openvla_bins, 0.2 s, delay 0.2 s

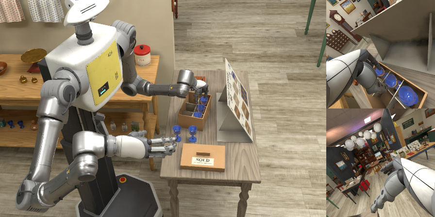R -17 90 1149, 61 -16 77, 78 26 -56, 104, tips 9 -10 133, 25 112 135, 7 113 135, -11 113 131. L 212 -53 1992, 5 74 67, -70 51 -50, 32, tips 13 -17 134, 16 -83 136, 7 -47 80, -11 -43 71. Base. Camera 2238, -6 -75 -66

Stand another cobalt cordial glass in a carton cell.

128 128 128 128 128 128 255 128 128 128 128 128 128 128 128 128 128 128 128 128 128 128 128 128 128 79 128 128 128 128 128 128 128 128 128 128 128 128 128 128 128
